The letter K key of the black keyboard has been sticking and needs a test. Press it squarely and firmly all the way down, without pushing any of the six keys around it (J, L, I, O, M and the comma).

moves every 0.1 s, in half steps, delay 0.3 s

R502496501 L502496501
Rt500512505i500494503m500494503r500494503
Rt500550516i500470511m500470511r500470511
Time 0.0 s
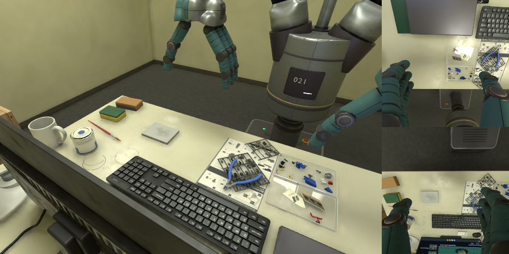C536 R511568422500600501588500452202t500381732i537616735m500616735r463616735e542417509 L604577330500600500412500547201t500620732i537383734m500383734r463383734e658431409

Rt500602513i500436516m500436516r500436516
Rt500640489i500418511m500418511r500418511
Rt500636461i500430503m500430503r500430503
Ri500461499m500461499r500461499
Rt500537479i500489499m500496500r500489499
Rt500517489i500500499m500485499r500500499
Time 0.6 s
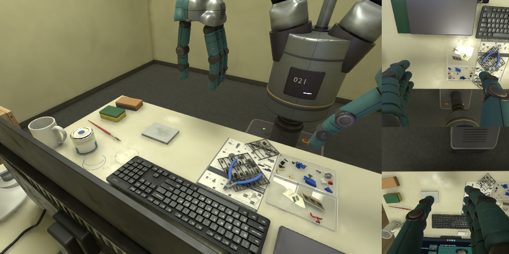C536 R511568422500600501588500452058t500472748i537558751m500558751r463558751e542417509 L604577330500600500412500547201t500620732i537383734m500383734r463383734e658431409

Rt500510491i500484485m500466485r500484485
Rt500486501i500489459m500462457r500489459
Rt500475499i500501434m500472430r500501434
Rt500469503i500513444m500471435r500513444
Rt500467510i500512473m500471445r500512473
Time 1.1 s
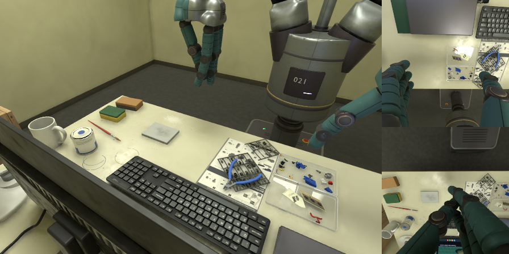C536 R511568422500600501588500452000t500528730i537508740m500544748r463508740e542417509 L604577330500600500412500547201t500620732i537383734m500383734r463383734e658431409

Rt500486503i500508496m500489473r500508496
Rt500493501i500503495m500501492r500503495
hold
R502498483497500503500t500498502m500499498
R504498456493498506500m500499499
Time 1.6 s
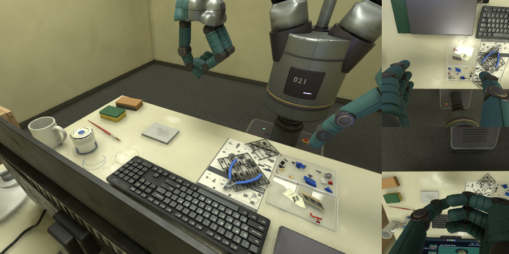C536 R511568422500600501588500452000t500501729i537516679m500520678r463516679e542417509 L604577330500600500412500547201t500620732i537383734m500383734r463383734e658431409

R505500427490498509500
R505504406486498511500t500501501m500499499
R505510398486498511500m500499499
R506516394484498512500
R504520396484498512500t500501500
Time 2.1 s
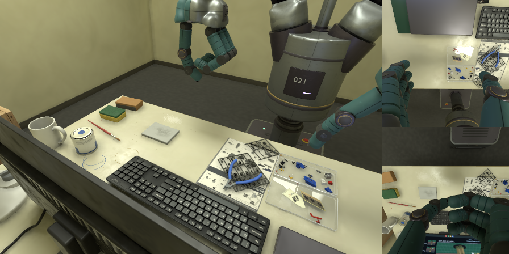C536 R511568414497600497588501453000t500498731i537517673m500520674r463517673e542418505 L604577330500600500412500547201t500620732i537383734m500383734r463383734e658431409

R504522396482498512500t500501500m500499499
R507526398482496512500t500501500
R505532400482496512500m500499500
R504538403480498513500
R504542403480498513500
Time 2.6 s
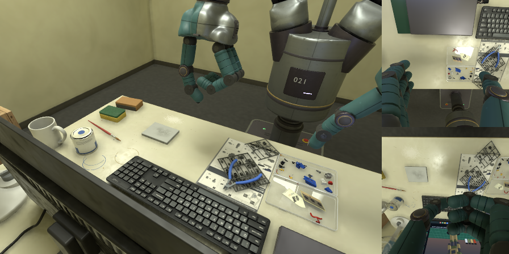C536 R511574386489598486589504454000t500499732i537517673m500519673r463517673e543425489 L604577330500600500412500547201t500620732i537383734m500383734r463383734e658431409

R505548406481498515500
R504552411483496514500
R505560415482496512500
R502566419480498513500
R501568434482498512500
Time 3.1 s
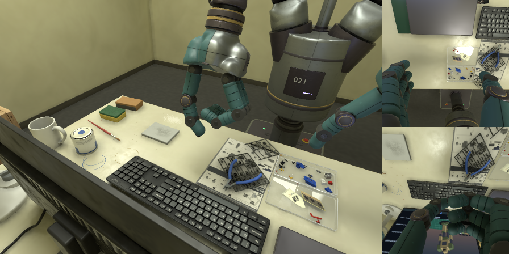C536 R511585360480594473589506455000t500500732i537517673m500518673r463517673e547434471 L604577330500600500412500547201t500620732i537383734m500383734r463383734e658431409

R502562448486498511500
R498546466490498509500
R499532480491498506500
R498514492
R501502498
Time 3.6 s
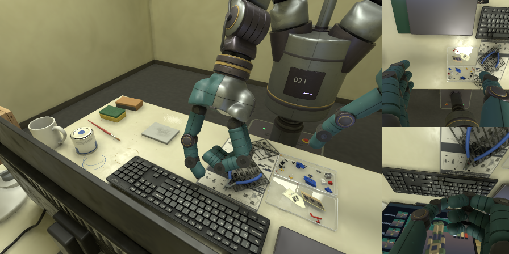C536 R511602341472589463589509455000t500500732i537517673m500518673r463517673e556447452 L604577330500600500412500547201t500620732i537383734m500383734r463383734e658431409

hold
hold
L500498502
hold
hold
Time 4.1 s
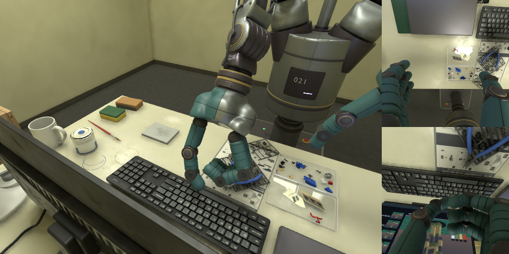C536 R511607337471586459589509456000t500500732i537517673m500518673r463517673e561450446 L605577330500600500412500547201t500620732i537383734m500383734r463383734e658431409

R501494506
hold
hold
hold
hold
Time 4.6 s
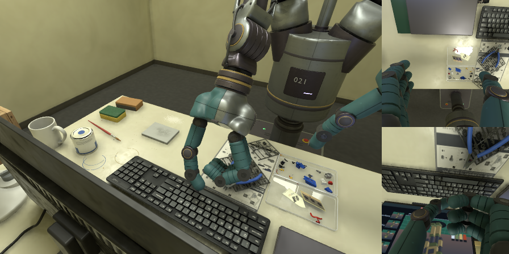C536 R511607338470586459589510456000t500500732i537517673m500518673r463517673e562449447 L604577330500600500412500547201t500620732i537383734m500383734r463383734e658431409

R495520505
R492540508
R491548506
R496536501
R500526500
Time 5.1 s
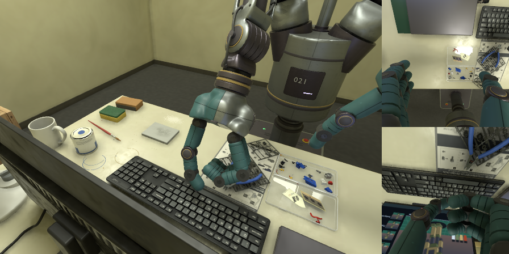C536 R510611338471587460589510456000t500500732i537517673m500518673r463517673e561452445 L605577330500600500412500547201t500620732i537383734m500383734r463383734e658431409

R500518502
R500514502
R500512502
R500510500
R502512501
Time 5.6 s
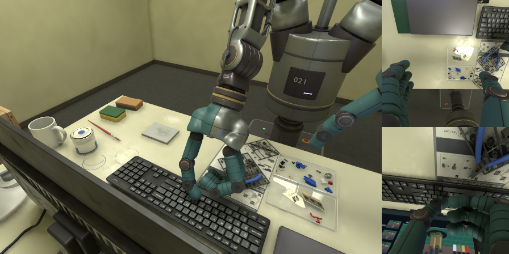C536 R509619338471586459589509456000t500500732i537517673m500518673r463517673e563457441 L605577330500600500412500547201t500620732i537383734m500383734r463383734e658431409

hold
R502512501
Rt500499502
Rt500498502
R504506501
R505486503t500497503
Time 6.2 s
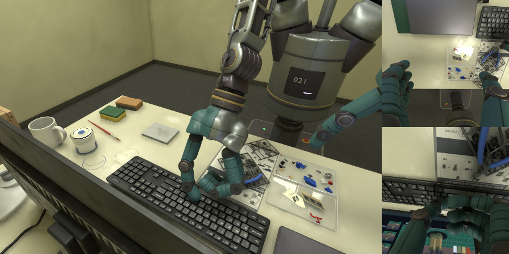C536 R508620338470586459589510456000t500501730i537517673m500518673r463517673e564459440 L605577330500600500412500547201t500620732i537383734m500383734r463383734e658431409

R505458505
R507420511
R513392520t500500499
R520386532t500501499
R526396541t500501499
R529418545
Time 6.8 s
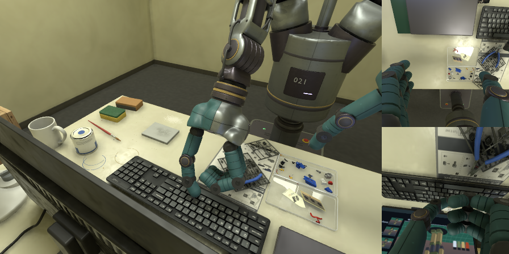C536 R509612339470586459589510456000t500498734i537517673m500518673r463517673e564452444 L604578330500600501412500547201t500620732i537383734m500383734r463383734e658431409

R527440545
R523462536
R516478523
hold
hold
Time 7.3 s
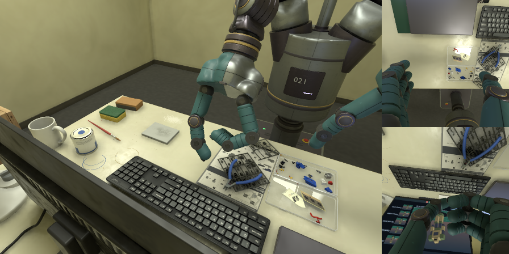C536 R515589348470586458589509456000t500499732i537517673m500518673r463517673e566432458 L605577330500600501412500547201t500620732i537383734m500383734r463383734e658432409

R501498504
R501496504
hold
hold
R502496501
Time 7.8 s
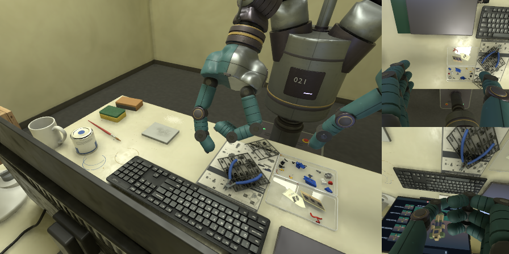C536 R517587351470586459589509456000t500499732i537517673m500518673r463517673e567430460 L604578330500600500412500547201t500620732i537383734m500383734r463383734e658431409

R504496499
hold
R502496501
hold
hold
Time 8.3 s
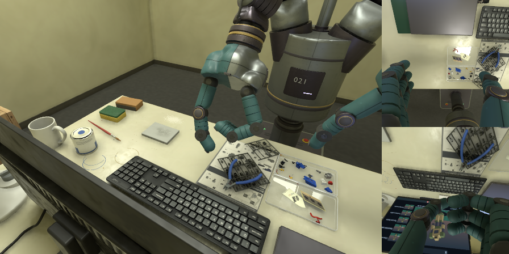C536 R517586351471586459589509456000t500499732i537517673m500518673r463517673e567430460 L605577330500600500412500547201t500620732i537383734m500383734r463383734e658431409

hold
hold
hold
hold
hold
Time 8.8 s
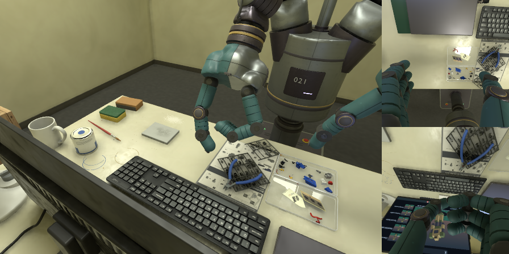C536 R517586351471586459589509456000t500499732i537517673m500518673r463517673e567430460 L605577330500600500412500547201t500620732i537383734m500383734r463383734e658431409

hold
hold
hold
hold
hold
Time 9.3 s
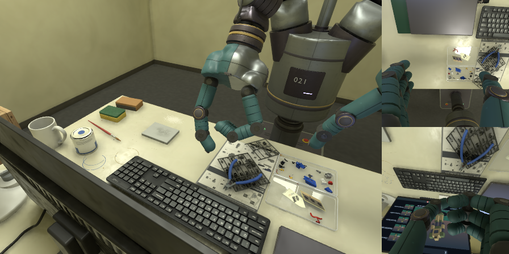C536 R517586351471586459589509456000t500499732i537517673m500518673r463517673e567430460 L605577330500600500412500547201t500620732i537383734m500383734r463383734e658431409

done
